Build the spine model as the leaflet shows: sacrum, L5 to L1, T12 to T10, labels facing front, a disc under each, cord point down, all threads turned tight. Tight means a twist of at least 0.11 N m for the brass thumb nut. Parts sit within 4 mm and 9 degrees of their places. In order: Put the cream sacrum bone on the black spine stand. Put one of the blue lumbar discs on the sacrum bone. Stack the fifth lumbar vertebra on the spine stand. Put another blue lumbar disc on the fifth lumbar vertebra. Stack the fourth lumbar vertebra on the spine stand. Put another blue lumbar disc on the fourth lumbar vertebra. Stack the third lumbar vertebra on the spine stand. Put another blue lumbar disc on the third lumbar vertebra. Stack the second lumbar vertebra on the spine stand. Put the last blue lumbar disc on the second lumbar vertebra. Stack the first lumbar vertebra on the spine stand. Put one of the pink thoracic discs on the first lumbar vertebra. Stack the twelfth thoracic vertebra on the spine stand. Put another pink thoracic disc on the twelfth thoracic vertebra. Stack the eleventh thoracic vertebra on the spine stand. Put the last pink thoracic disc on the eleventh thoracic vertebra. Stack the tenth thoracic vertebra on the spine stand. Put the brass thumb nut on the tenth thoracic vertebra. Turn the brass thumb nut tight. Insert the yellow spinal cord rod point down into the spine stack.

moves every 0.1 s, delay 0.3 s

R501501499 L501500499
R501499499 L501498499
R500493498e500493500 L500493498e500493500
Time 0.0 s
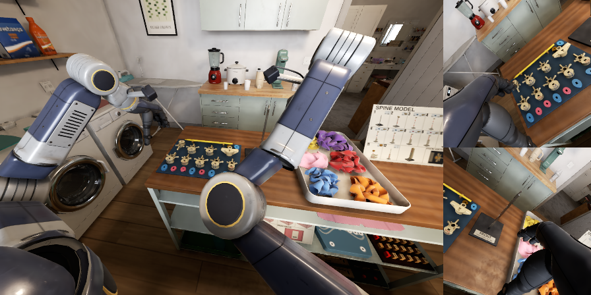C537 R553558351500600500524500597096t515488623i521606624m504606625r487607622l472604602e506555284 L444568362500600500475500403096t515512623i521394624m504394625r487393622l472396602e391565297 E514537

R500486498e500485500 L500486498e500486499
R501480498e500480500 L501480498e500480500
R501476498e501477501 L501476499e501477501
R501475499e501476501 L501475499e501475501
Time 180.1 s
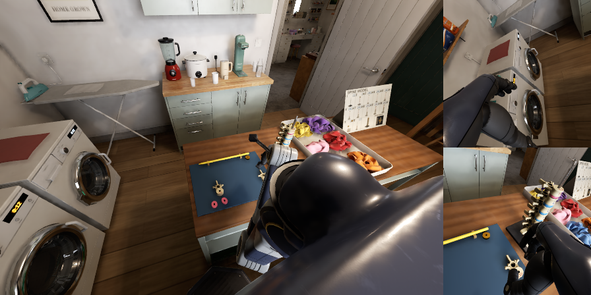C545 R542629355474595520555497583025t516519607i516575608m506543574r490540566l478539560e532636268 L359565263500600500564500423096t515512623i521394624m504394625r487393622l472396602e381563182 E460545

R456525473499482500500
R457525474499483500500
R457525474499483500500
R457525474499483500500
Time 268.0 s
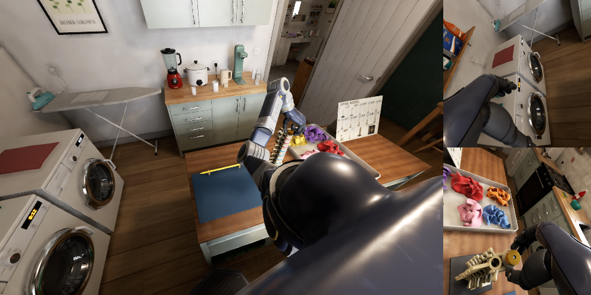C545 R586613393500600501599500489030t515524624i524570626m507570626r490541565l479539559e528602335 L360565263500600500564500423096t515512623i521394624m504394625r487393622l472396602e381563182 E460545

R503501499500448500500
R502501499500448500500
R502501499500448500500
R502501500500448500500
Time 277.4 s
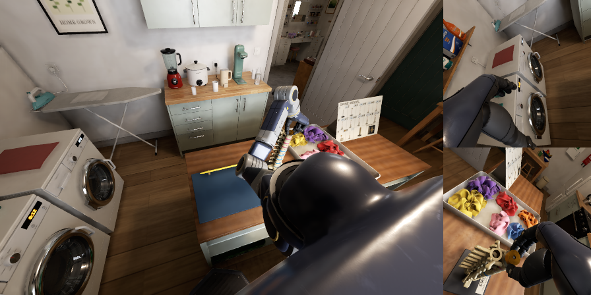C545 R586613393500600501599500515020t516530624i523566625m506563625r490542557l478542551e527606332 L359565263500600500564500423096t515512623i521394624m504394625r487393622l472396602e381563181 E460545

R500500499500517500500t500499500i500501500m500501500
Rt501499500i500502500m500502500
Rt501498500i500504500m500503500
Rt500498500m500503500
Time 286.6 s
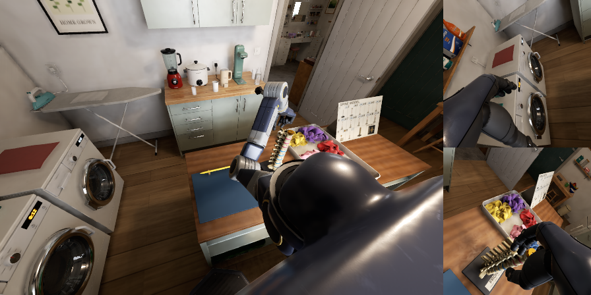C545 R568609398500600500580500560030t514524625i524569626m506569625r490540566l479539560e521609329 L359565263500600500564500423096t515512623i521394624m504394625r487393622l472396602e381563182 E460545

R469533497500482501500
R470534496501482500500
R470534496501482500500
R469534495500481501500
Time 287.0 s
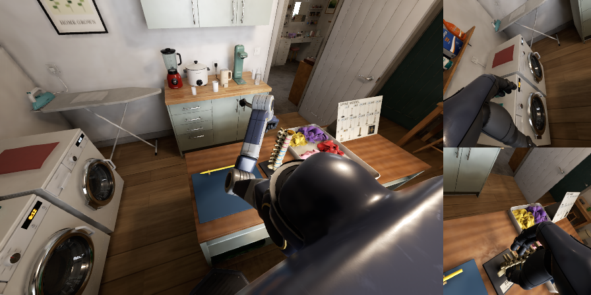C545 R552620399500600500560500580030t514524625i524569626m506569625r490540566l479539560e517617320 L360565263500600500564500423096t515512623i521394624m504394625r487393622l472396602e381563182 E460545

R469533495500481501500
R470533496500482500500
R470534496500482500500
R470535496500482501500
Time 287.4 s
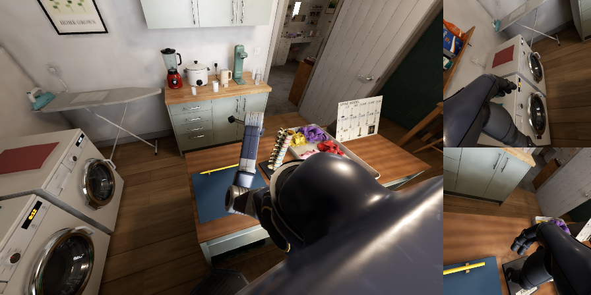C545 R536637397500600500532500595030t514524625i523569626m506569625r490540566l479539560e517627306 L360565263500600500564500423096t515512623i521394624m504394625r487393622l472396602e381563182 E460545

R469534496500482501500
R468534496500482500500
R469535496501482500500
R472537496501483501500
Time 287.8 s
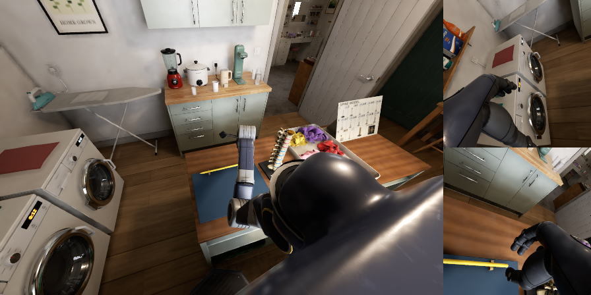C545 R523651396500600500505500600030t514524625i523569626m506569625r490540566l479539560e519631298 L359565263500600500564500423096t515512623i521394624m504394625r487393622l472396602e381563182 E460545

R475537496500485501500t501501500i500499500
R484532497500491500500t501506499i500496499m500497499r500500499l500500499
R493524498500496500500t500503500i500497500m500497500r499500500l500499500
R498514499t500507499i500497499m500497499r500500499l500500499
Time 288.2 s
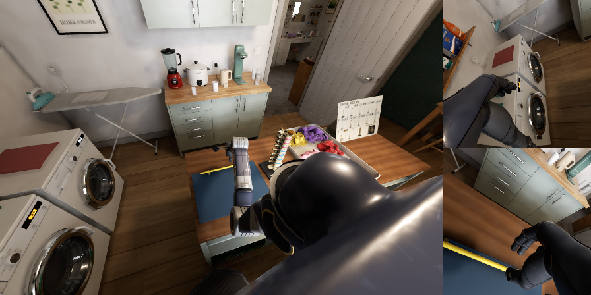C545 R511665395500600500482500598030t514524625i523569626m506569625r490540566l479539560e520632294 L359565263500600500564500423096t515512623i521394624m504394625r487393622l472396602e381563182 E460545

Rt500499500i501500500m501499500r500500501l501500500
Rt500499500
Rl500500501
R501501499
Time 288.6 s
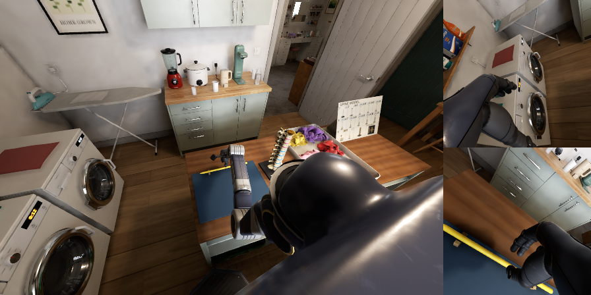C545 R506675394500600499473501596023t515528624i523566625m506566625r490540566l478539559e521632293 L360565263500600500564500423096t515512623i521394624m504394625r487393622l472396602e381563182 E460545

R501508500
R501515500
R502520500i499500500
R502522499
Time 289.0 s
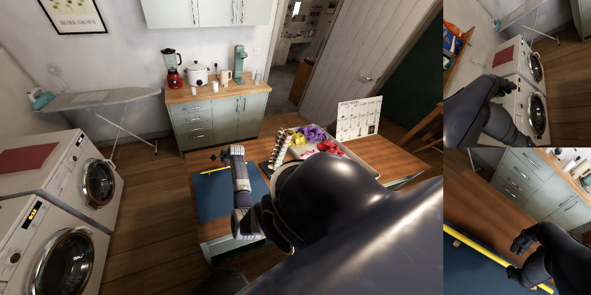C545 R506676394500600500473500596024t515528624i524566625m507566625r490540566l478539560e521633293 L359565263500600500564500423096t515512623i521394624m504394625r487393622l472396602e381563182 E460545

R501517499
R501510499
R501505500
hold
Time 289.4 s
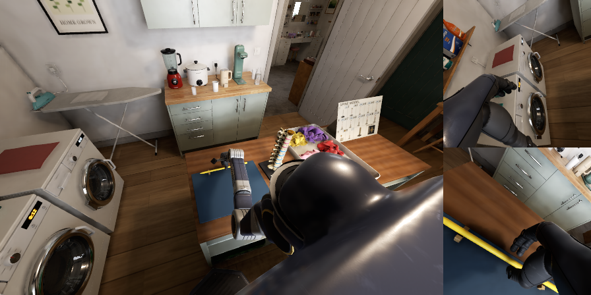C545 R506684394500600499473501596024t515528624i523566625m507566625r490540567l478539560e521633293 L359565263500600500564500423096t515512623i521394624m504394625r487393622l472396602e381563182 E460545

hold
R500500499t500504500i500497500m500496500
Ri500496500
Rt500504500m500496500
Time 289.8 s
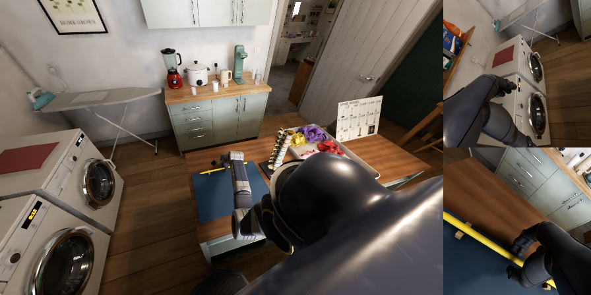C545 R506686394500600499473501596024t515528624i523566625m507566625r490540567l478539560e522633293 L359565263500600500564500423096t515512623i521394624m504394625r487393622l472396602e381563182 E460545

Rt500504500i500496500m500496500
Rt500504500i500496500m500496500
Rt500504500i500496500m500495500
Rt500504500i500496500m500495500
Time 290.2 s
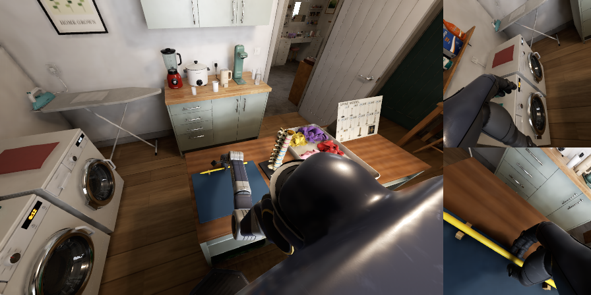C545 R506686394500600500473500596015t515532624i523562625m507562625r490540567l478539560e522633293 L359565263500600500564500423096t515512623i521394624m504394625r487393622l472396602e381563182 E460545

Rt500502500i500496500m499500500
Rt500499500i500495500
Rt500504499i500499500m499497499r500500499l501500499
Rt501509497i499498498m500495498r500500497l501500498
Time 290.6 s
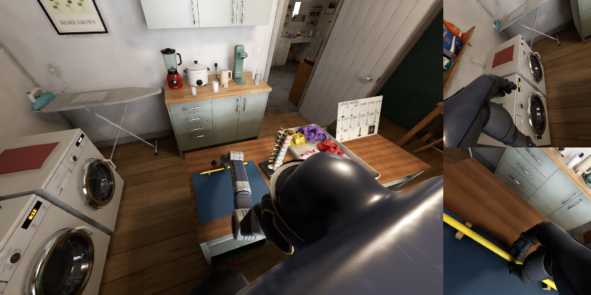C545 R506686394500600500473500596008t515535625i523558625m507558626r490540567l478539560e522633293 L359565263500600500564500423096t515512623i521394624m504394625r487393622l472396602e381563182 E460545

Rt501514496i499496498m500493498l501500497
Rt501512496i499495498r500500497
Rr500500497l501500497
Rr500500497
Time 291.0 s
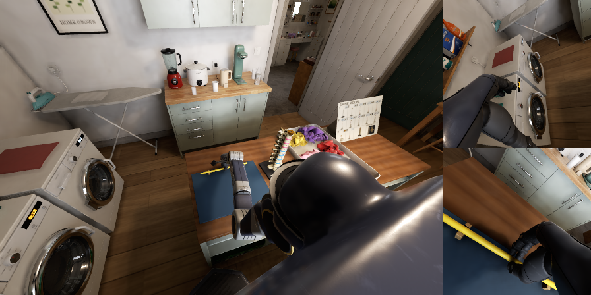C545 R506686394500600500473500596007t515536624i523557625m506557625r490540564l479539558e522633293 L359565263500600500564500423096t515512623i521394624m504394625r487393622l472396602e381563182 E460545

Rr500500497l500500498
Rr500500497l500500498
hold
Rr500501497l500501498
R501500500
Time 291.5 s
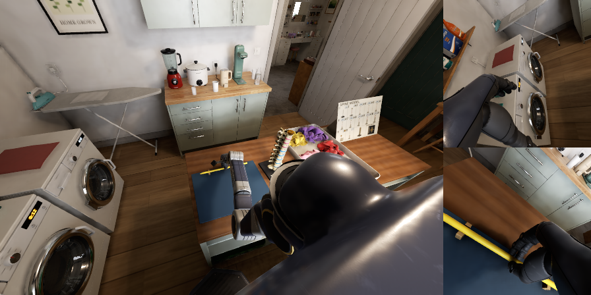C545 R506686394500600500473500596006t515536624i523557625m506557625r490540561l479539555e522633293 L359565263500600500564500423096t515512623i521394624m504394625r487393622l472396602e381563182 E460545

R501496500
R501490498501499500500m500494497r500501499l500501498
R498486492500496500500
R495485485500493501500
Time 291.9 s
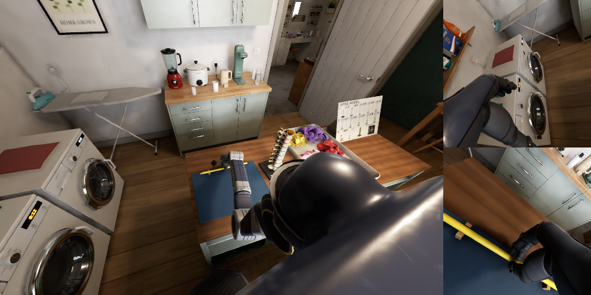C545 R506685394500600500473500596006t515536624i523557625m506557626r490541558l479540553e522633293 L359565263500600500564500423096t515512623i521394624m504394625r487393622l472396602e381563182 E460545

R492490475500488501500r499501499l500501500
R490497467500484500500
R489501465500483500500
R488501465500483500500
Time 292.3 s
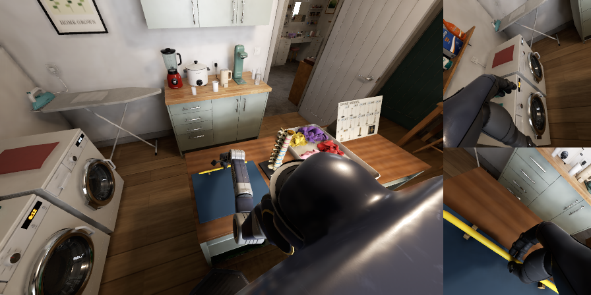C545 R504680390499600500466500594006t516536624i523557625m507557625r490541557l478541551e523633290 L360565263500600500564500423096t515512623i521394624m504394625r487393622l472396602e381563182 E460545

R488501465499483500500
R489501465499483500500
R489501465500483501500
R489501466500484501500
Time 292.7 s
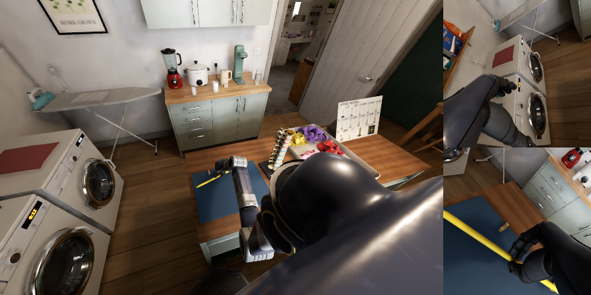C545 R498679373500600500440500580006t516536624i523557625m507557625r490542556l478542551e528636278 L359565263500600500564500423096t515512623i521394624m504394625r487393622l472396602e381563182 E460545

R491501472499487500500
R494501480499488500500
R497501490499476500500
R500501497499461500500
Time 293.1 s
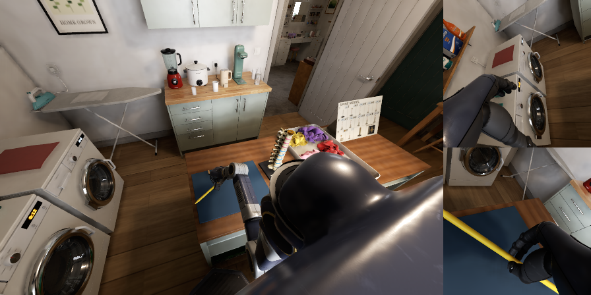C545 R494679359500600500423500564006t516536624i523557625m507557625r490542556l478542551e533636270 L359565263500600500564500423096t515512623i521394624m504394625r487393622l472396602e381563182 E460545

R501501501500454501500
R501501501500453501500
R501500500500452500500
R501499500500452500500
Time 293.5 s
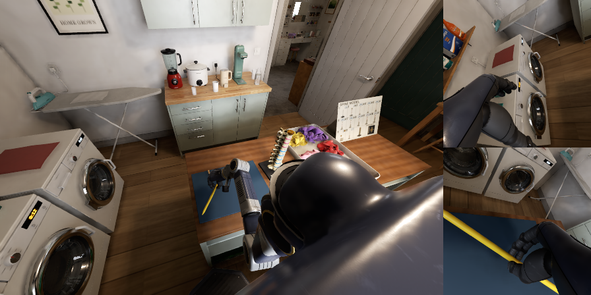C545 R493680356500600500402500519006t516536624i523557625m507557625r490542556l478542551e528636280 L359565263500600500564500423096t515512623i521394624m504394625r487393622l472396602e381563182 E460545

R501500500499453500500
R501500500499453500500
R501500500500453500500
R501500500500453500500
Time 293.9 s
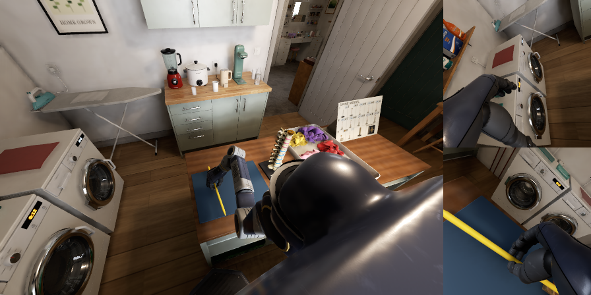C545 R492679356500600500410500457006t516536624i523557625m507557625r490542556l478542551e524633294 L359565263500600500564500423096t515512623i521394624m504394625r487393622l472396602e381563182 E460545

R501500500500453500500
R500500500500454500500
R500501499500459500500
R500501499500464500500e502491513
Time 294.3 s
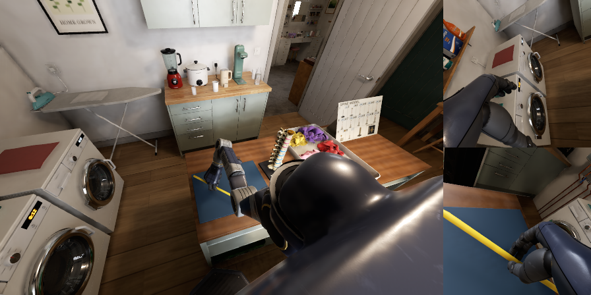C545 R493679356500600500460500409006t516536624i523557625m507557625r490542556l478542551e522626310 L360565263500600500564500423096t515512623i521394624m504394625r487393622l472396602e381563182 E460545

R501503499500470500500e508492513
R502509500500483500500
R501515500
R500518499
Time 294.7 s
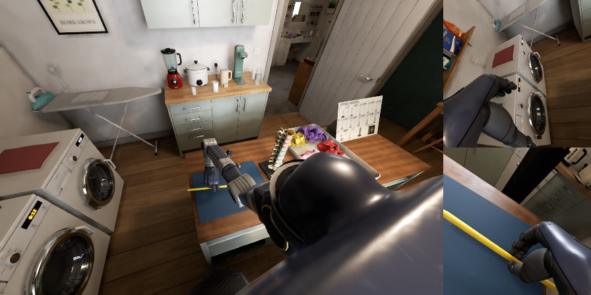C545 R493680356501600500523500403006t516536624i523557625m507557625r490542556l478542551e521619319 L360565263500600500564500423096t515512623i521394624m504394625r487393622l472396602e381563182 E460545

R500516499
R500511499
R501507500t500507498i500497499m499496498
R501504500t500502500i500499500m500499500
